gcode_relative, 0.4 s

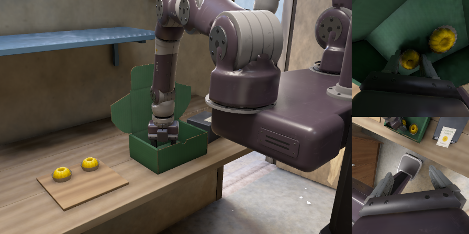R 322 -157 325, 6 30 -95, 56 -80 -22, 94. L 467 53 19, 4 -4 -100, -68 -73 0, 51. Base. Camera -309 658 538, 71 -60 -36, -64 -76 0

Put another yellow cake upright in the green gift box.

T2 G91 G1 X0.9 Y-0.6 Z0.1 A0.0 B0.0 C0.0 S64.0
